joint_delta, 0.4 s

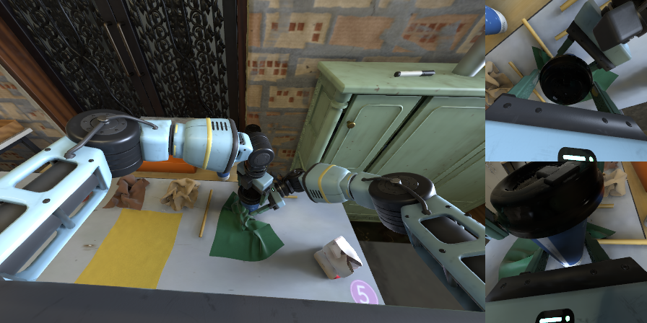R joints 93 15 -124 52 1 60 56, 494 -10 53, -31 85 -43, 94 34 1, 65. L joints 111 5 -108 81 90 -74 33, 494 -8 143, 4 5 -100, -67 -74 -7, 96. Torso joints 460. Base. Head 3 45. Camera 161 4 629, 71 4 -71, 5 -100 0

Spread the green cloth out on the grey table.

R498501503498502504497498 L509488492504488490518497 B500500500
